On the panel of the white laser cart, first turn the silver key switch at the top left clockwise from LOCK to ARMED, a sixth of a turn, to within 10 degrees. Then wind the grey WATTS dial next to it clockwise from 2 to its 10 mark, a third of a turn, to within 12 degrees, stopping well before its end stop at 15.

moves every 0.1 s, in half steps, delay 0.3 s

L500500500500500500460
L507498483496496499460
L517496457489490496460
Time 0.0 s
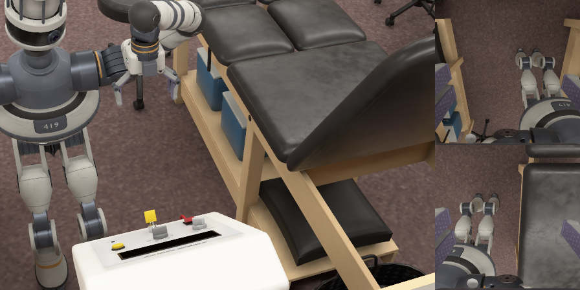C542 R367731503500600500406500466120e314706531 L470731542500600500406500466120e494707596

L531496426481484493500
L541494404472480492500
L547494391466478491460e488504465
L547494387464476492460
L546494385465476494460
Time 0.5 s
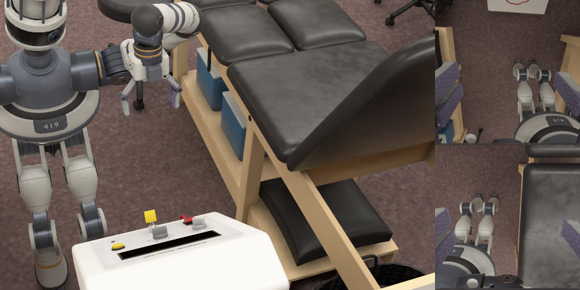C542 R367731503500600500406500466120e314706531 L474730532503600491409499459095e492706593

L547494387465476494500
L548496385463478496500
L548498385463478496500e489518457
L548500385461478498500e491524455
L546504385461478498500e489526455
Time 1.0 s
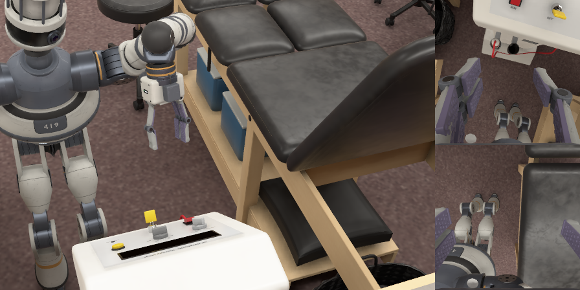C542 R367731503500600500406500466120e314706531 L486729503512593466419490442051e487707583

L543512400465482499500e492528461
L532516422471486499500
L521516452480490499500
L509504478
hold
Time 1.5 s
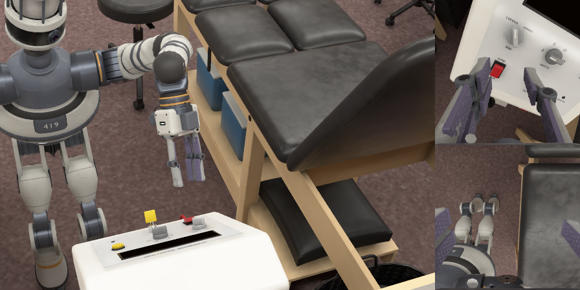C542 R367731503500600500406500466120e314706531 L497731476520580444430472435040e483713570

hold
L501502496
L507514481
L510526464
L515540453
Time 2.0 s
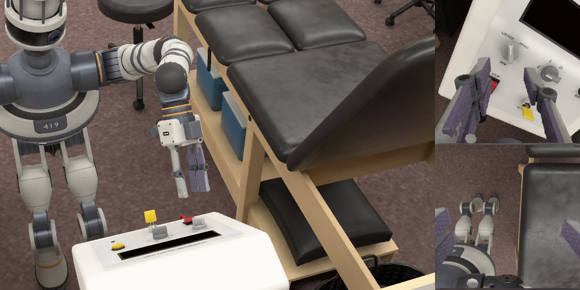C542 R367731503500600500406500466120e314706531 L499732472522576439432468434040e483715569

L517542453498500498460
L513534466
L507520481
L503508491
hold
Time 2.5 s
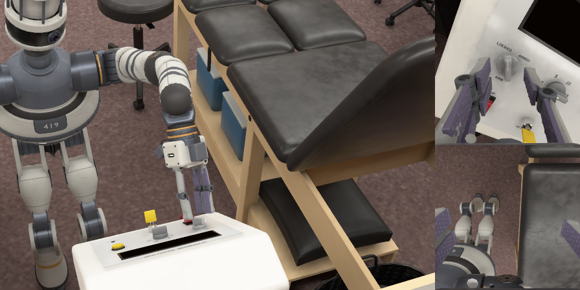C542 R367731503500600500406500466120e314706531 L502740462522576439432468435040e478721560

hold
hold
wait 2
L500500498509528478500
L500500498517558455500
L500500498521576440500
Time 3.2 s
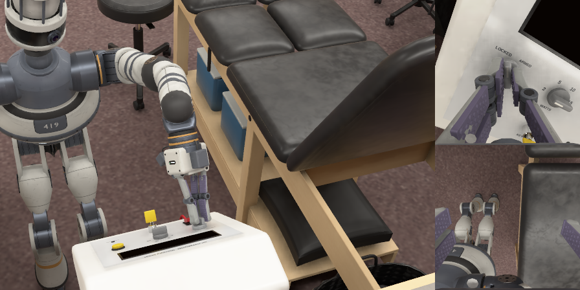C542 R367731503500600500406500466120e314706531 L503742461523576439432468435009e477723557

L500500498524582433500
L500500498522578436500
L500500498520566446531
L500500498511540468500
L500500498504516487500
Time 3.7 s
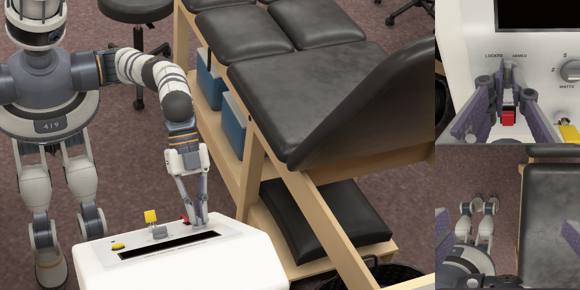C542 R367731503500600500406500466120e314706531 L503742461522576439404507473009e476723557

hold
hold
L502500500500500500500
hold
hold
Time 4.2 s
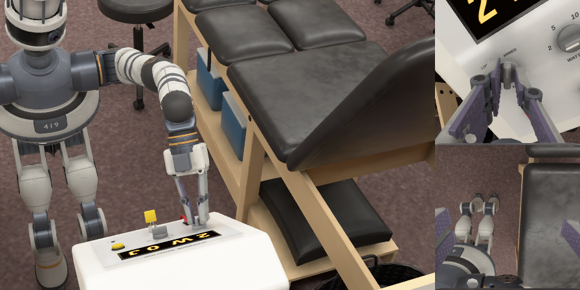C542 R367731503500600500406500466120e314706531 L503742460522576438406533506026e476723557

hold
L495492509493480517500
L488482514485460535500e526484526
L479474518481446548500e523482527
L470476513478442554500
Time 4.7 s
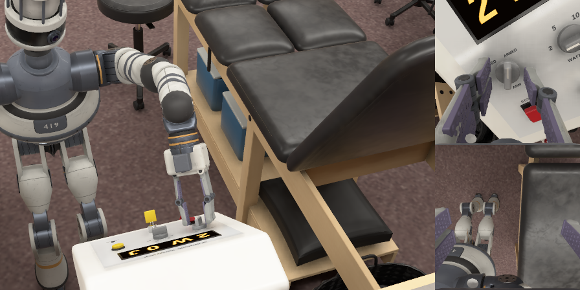C542 R367731503500600500406500466120e314706531 L503742460522576438405532505040e476724557

L462482506479438556500
L460488500479438558500
L457494495479438560500
L458500491479438560500
L461504484479440560500
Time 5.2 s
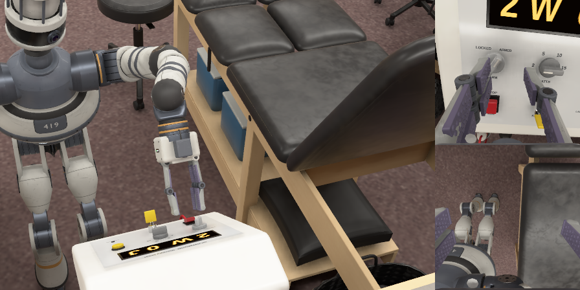C542 R367731503500600500406500466120e314706531 L496736463521574436412486455040e481719563

L465508481479440560500e492504491
L468514477480440562500
L476520474481442560500
L484520474483448555500
L492520477485456547460
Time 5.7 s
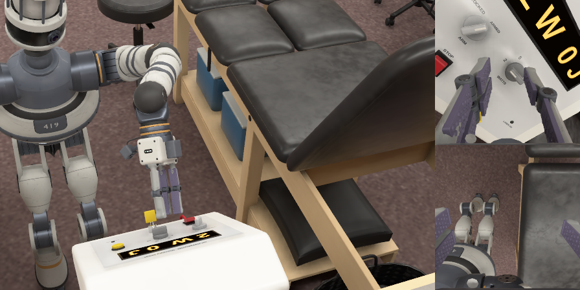C542 R367731503500600500406500466120e314706531 L486737460518572433467440427040e478717563

L497514484489468532500
L500508490495482517500
L499502496497492507500
hold
hold
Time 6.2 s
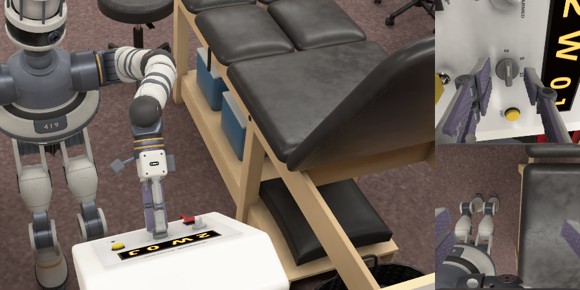C542 R367731503500600500406500466120e314706531 L483742454517570430522429434039e476719560

hold
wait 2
L500500502504524477500
L500500502511548454500
L500500502514564435500
L500500500515570427500
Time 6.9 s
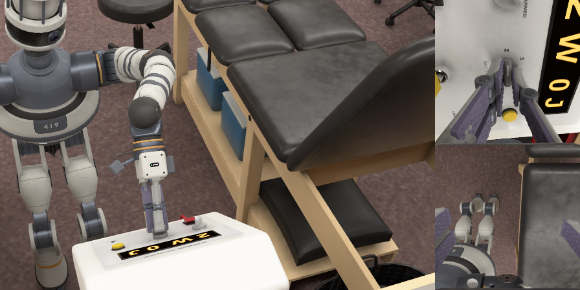C542 R367731503500600500406500466120e314706531 L483742454517570430523429434009e475719559

L500500500516574424500e504506497
L500498500516574424500
L500498500514574423500
L500498500514576423500
L500498500515574427500
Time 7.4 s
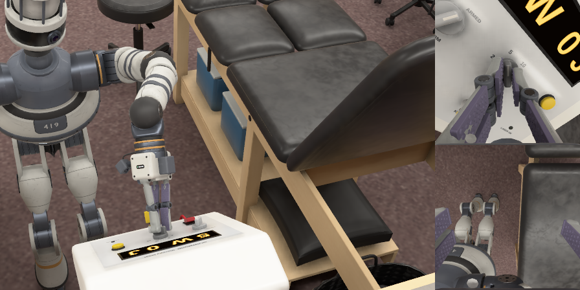C542 R367731503500600500406500466120e314706531 L483742454515571431444449435010e476720559

L500500498515572429500
L500500498514566433500e508510501
L500500498511558444531
L498500498507536467500
hold
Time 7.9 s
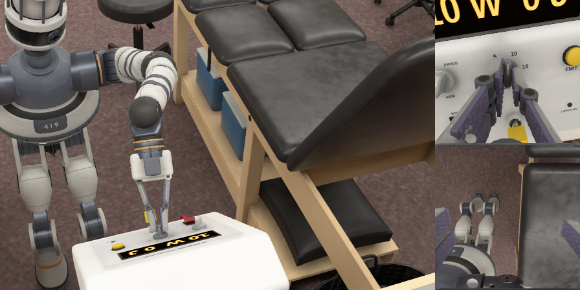C542 R367731503500600500406500466120e314706531 L483742454517570431401510487009e476721559

L498500498
hold
hold
hold
hold
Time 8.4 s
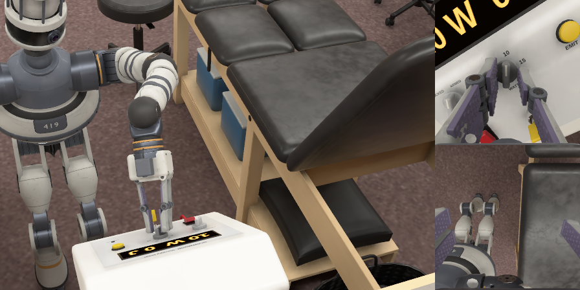C542 R367731503500600500406500466120e314706531 L483742454517570431405531508036e477722558

hold
L496486515500500500540
L493470532500500500540
L490454548500500500540
L485448555500500502540
L479446558500500502540
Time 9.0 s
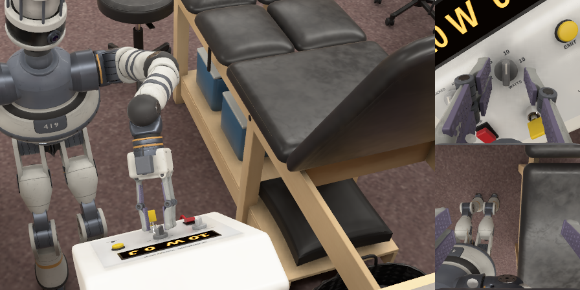C542 R367731503500600500406500466120e314706531 L482740456517570430405531508040e478721560

L477450558502500500540
L478460550502502500540
L480470540
L489484522
L495494507
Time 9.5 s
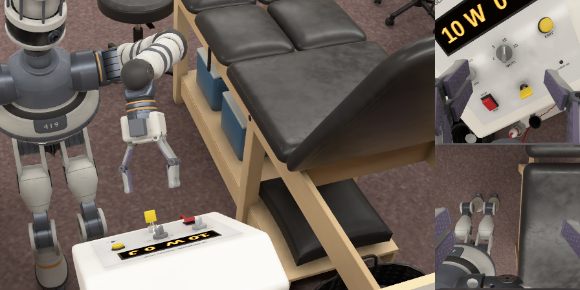C542 R367731503500600500406500466120e314706531 L478727470517569430405531508097e482712571

hold
hold
hold
hold
hold
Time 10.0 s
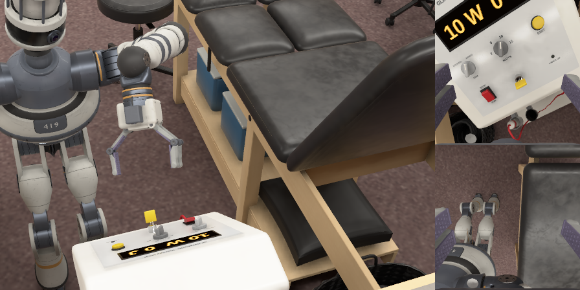C542 R367731503500600500406500466120e314706531 L476724474516570430405530508120e483709575

hold
hold
hold
hold
hold
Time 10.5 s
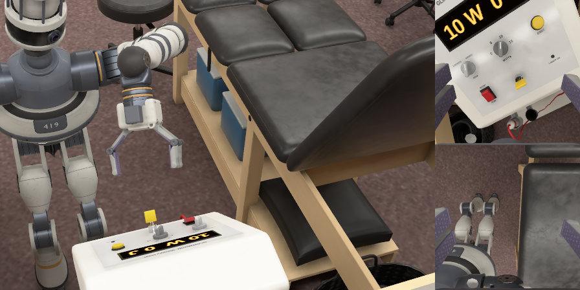C542 R367731503500600500406500466120e314706531 L476724474516570430405530509120e483709575

hold
hold
hold
hold
hold
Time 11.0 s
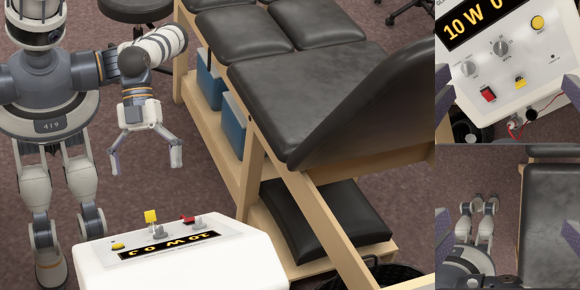C542 R367731503500600500406500466120e314706531 L476724474516570430405530509120e483709575

done
